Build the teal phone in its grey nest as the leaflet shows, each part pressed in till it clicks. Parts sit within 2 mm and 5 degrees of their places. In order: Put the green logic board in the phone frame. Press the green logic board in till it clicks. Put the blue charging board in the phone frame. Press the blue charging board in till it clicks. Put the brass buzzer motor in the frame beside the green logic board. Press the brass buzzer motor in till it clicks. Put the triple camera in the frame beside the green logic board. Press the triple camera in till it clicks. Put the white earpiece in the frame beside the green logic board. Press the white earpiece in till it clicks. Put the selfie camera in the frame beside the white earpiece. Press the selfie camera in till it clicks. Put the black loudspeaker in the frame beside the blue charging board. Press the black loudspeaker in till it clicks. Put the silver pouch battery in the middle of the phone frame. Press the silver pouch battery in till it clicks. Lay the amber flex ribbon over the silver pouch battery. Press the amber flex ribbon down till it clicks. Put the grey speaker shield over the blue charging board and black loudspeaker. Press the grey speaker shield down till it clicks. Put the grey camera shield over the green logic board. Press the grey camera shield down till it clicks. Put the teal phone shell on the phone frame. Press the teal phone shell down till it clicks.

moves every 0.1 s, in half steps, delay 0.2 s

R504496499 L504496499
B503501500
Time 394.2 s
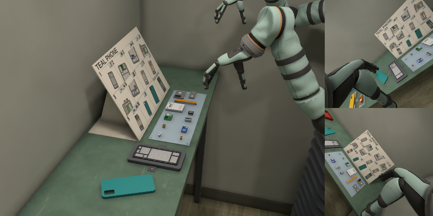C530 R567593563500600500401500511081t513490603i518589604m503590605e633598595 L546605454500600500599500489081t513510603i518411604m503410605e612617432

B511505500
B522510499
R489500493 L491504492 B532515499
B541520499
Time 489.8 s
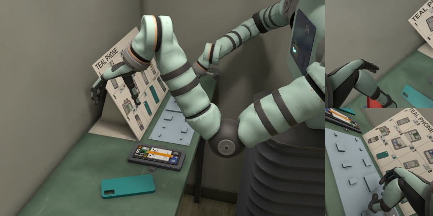C530 R529665545503600502401504490017t514518590i514560592m505537562e607600591 L476605432500600500599500488081t513510603i518411604m503410605e541617410

R528498571499528504500
R520500552501520502500
R513502532501514502500
R507502515
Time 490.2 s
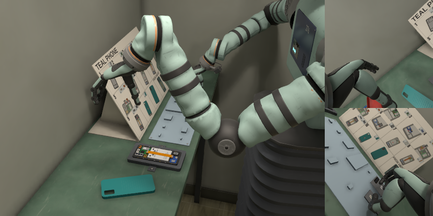C530 R535665563500600500401500515017t514518590i514560592m505537562e618593594 L476605432500600500599500488081t513510603i518411604m503410605e541617410

hold
hold
hold
hold
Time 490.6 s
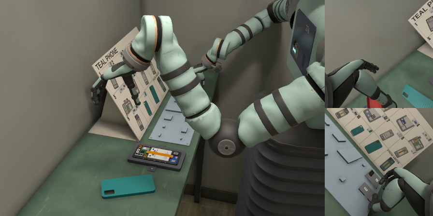C530 R537666568500600500402500521017t514518590i514560592m505537562e621592594 L476605432500600500599500488081t513510603i518411604m503410605e541617409

hold
R503496495
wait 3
R500518500500506500500
R501538502499512498500
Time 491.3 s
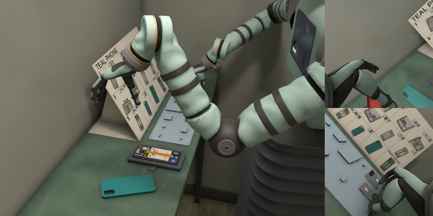C530 R537666567500600500402500521017t514518590i514560592m505537562e621592594 L476605432500600500599500488081t513510603i518411604m503410605e541617410

R501540502
R500532500502504499500
R501518497
hold
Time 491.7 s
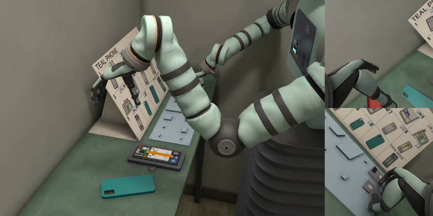C530 R537672568501600499404501526017t514518590i514560592m505537562e621599592 L476605432500600500599500488081t513510603i518411604m503410605e541617410

hold
Rt500502500i500497500
Rt501505500i501495500
hold
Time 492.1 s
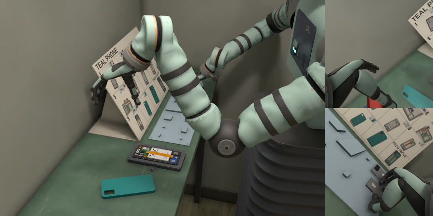C530 R537675568501600500404501527017t514518590i514560592m505537562e621601591 L476605431500600500599500488081t513510603i518411604m503410605e541617410

Ri501495500
Rt500498500i500499500
Rt499500500i500497499m500500499
Rt500501499m500500497
